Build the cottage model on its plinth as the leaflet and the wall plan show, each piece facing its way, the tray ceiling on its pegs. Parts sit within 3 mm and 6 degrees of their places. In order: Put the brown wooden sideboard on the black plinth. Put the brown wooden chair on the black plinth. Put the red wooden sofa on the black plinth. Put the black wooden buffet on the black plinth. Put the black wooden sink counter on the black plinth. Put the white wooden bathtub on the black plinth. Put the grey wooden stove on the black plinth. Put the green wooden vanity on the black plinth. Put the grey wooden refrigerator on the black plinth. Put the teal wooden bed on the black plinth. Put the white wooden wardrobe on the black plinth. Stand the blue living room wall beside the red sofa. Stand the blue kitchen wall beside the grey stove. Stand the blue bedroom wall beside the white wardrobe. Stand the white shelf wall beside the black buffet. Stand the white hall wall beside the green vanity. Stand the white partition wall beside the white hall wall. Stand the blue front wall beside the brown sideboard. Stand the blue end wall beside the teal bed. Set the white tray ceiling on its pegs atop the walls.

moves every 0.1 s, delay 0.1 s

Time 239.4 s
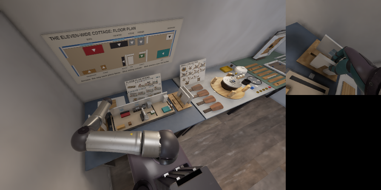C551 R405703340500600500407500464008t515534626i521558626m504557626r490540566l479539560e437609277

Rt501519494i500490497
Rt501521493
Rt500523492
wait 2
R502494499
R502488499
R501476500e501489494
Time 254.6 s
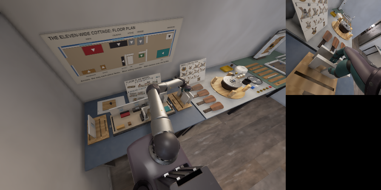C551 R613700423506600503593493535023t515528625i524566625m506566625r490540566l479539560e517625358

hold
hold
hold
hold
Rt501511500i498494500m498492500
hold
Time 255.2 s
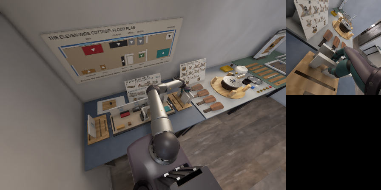C551 R613702422506600503593493535022t515528625i524565625m506566625r490540566l479539560e517627358

Ri498494500m498492500
Rt500505499i499492499m500490498
Rt500507498m500490497
Rt500511497i499493499m500489496
Rt501517495i499491498m500489495
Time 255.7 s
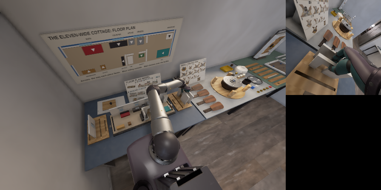C551 R613702423506600503593493536008t515534626i521557626m504556626r490540566l479539560e517627358

Rt501521493i499490497
Rt501524492i499486494
Rt501526491i499487495
hold
Rt498507498i500495498
Rt498511496
Rt499516494i501494497
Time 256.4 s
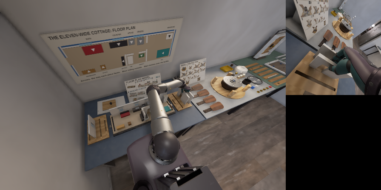C551 R613702423506600503593493536007t514533626i521555626m503555625r490540566l479539560e517627358

R500499499t500522492i501493497
R500494499t501527490i500491496
R500488499t501530488i498487494
R500480499
R499474498
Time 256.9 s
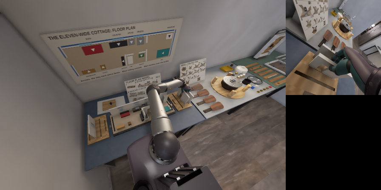C551 R613701422506600502593493535006t514535625i522556625m503556626r490540566l479539560e517626358

R497464491t498509498i498493498
R493455482t499513497i498491498e480466500
R485452465t500518496e467455496
R476455448500500501500t502525492i499489496e458447491
R466464436t503530489i500488495e451444485
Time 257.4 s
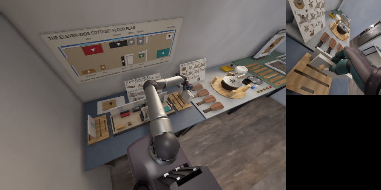C551 R611686416506600503593493535007t513533626i520555626m503554625r490540566l479539560e512616358

R457472430t503531488i501489495e447443478
R449478431500499501500e446446472
R442481435e444452466
R434482443e441461460
R428482451499500502500e436470454
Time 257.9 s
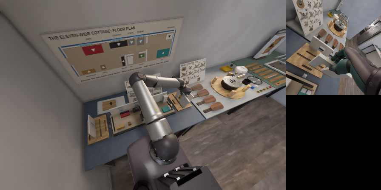C551 R593676392505600504593494536006t513535626i522556626m503556626r490540566l479539560e492593350

R422484462e431484448
R419489472500500502500e428499443
R416497484e430515441
R416506493e435528441
R421519501500499501500e446537448
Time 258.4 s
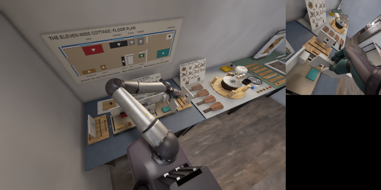C551 R558672380503600504593495536006t513535626i522556626m503556626r490540566l479539560e460589325

R430532506e458543458
R448542507e472543473
R465546506500500501500e484539486
R481541503
R491530502
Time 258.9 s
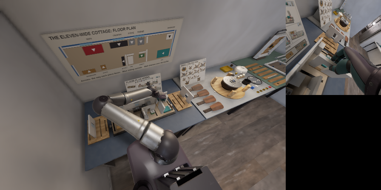C551 R539685382503600504593496537006t513535626i522556626m503556626r490540566l479539560e449602315

R497517501
hold
R501503499
hold
hold
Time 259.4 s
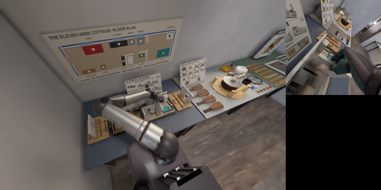C551 R537691382502600505593496537006t513535626i522556626m503556626r490540566l479539560e449607315

R501499499
hold
hold
R502499500
hold
hold
R502499500
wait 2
R497501501499500501500
R492503502498500501500
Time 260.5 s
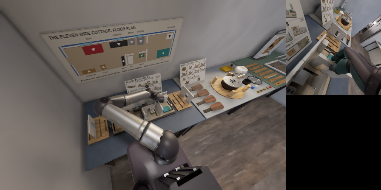C551 R537691383502600504593496537006t513535626i522556626m503556626r490540566l479539560e449606315

R488506503497501501500
R486507504497501501500
R487506503
R490505503498500501500
hold
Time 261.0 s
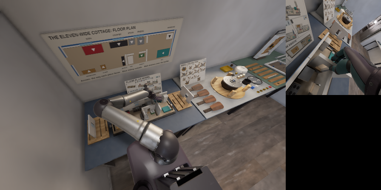C551 R532693384501600501593499536006t513535626i522556626m503556626r490540566l479539560e447610313

R498501501499500501500
hold
hold
R501499499
hold
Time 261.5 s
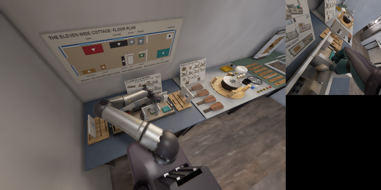C551 R531694384500600500593500536006t513535626i522556626m503556626r490540566l479539560e448610313

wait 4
R502501500
R502502500
R502504500
R502504500
R502504499
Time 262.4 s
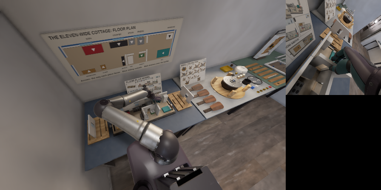C551 R531695384500600500593500536006t513535626i522556626m503556626r490540566l479539560e448610314

R502504499
hold
hold
hold
hold
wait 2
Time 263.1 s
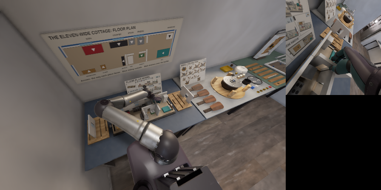C551 R531696384500600500593500536006t513535626i522556626m503556626r490540566l479539560e448611314

hold
R502500498
R502500496
R501502497
R500503499499500499500
R499504502498500498500
R499505504496500498500
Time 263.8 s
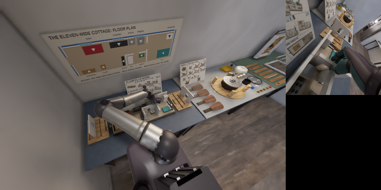C551 R531697384501600499593500536006t513535626i522556626m503556626r490540566l479539560e448612314

R498506505496500498500
R498506505496500498500
R498505504
R499504503e501511501
hold
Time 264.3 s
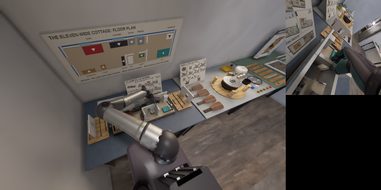C551 R530699386503600495593499536006t514535626i522556626m503556626r490540566l479539560e448616314

hold
hold
hold
Rt499503499i499498499m501495498
Rt501500500i500499500m500499500
R500500500t500498500i500502500m499502500
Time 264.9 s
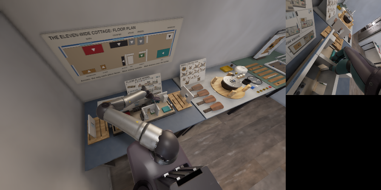C551 R530700386503600495593499536008t513533626i522556626m503556626r490540566l479539560e448617314

R500499499t500497500i500504500m499505500
Rt501491499i500511500m500511500
Rt501493498m502511499
R501498499t501497499i501505500m502504500
R501497499t501501499m503499499
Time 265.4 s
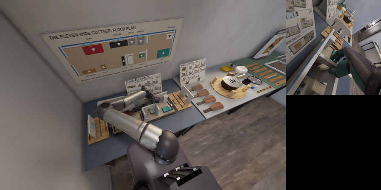C551 R529700386503600495593499536027t514526625i522567626m503567625r490540566l479539560e448617314

R501491499t501502500i501499500m502498500
R502484500m502499500
R506474501
R512468504t500501500
R528471510e513482521
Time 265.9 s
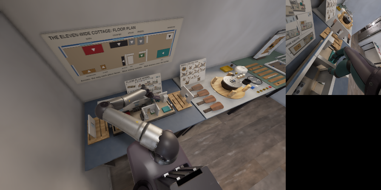C551 R530694386503600495593499536023t515527625i524566626m506566626r490540566l479539560e447615314

R545479517501500501500e523485535
R562490523e537490551
R573497527e547492558
R579499529502500501500e554493559
R581501529e560497557
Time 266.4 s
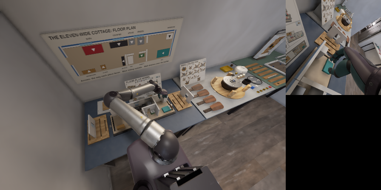C551 R549688394502600495593499536023t515528625i524566626m506565626r490540566l479539560e457609327

R582502529
R582502530502501500500
R582502530e571507543
R582502530502500501500e573510537
R582502530502500501500
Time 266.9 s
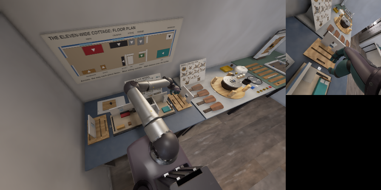C551 R581689406502600497594500535023t515528625i524566626m506566626r490540566l479539560e482608348

R581503530
R580502530502500500500
R578502528502500500500e581519514
R570502525502500500500e576521507
R559502521e567521502
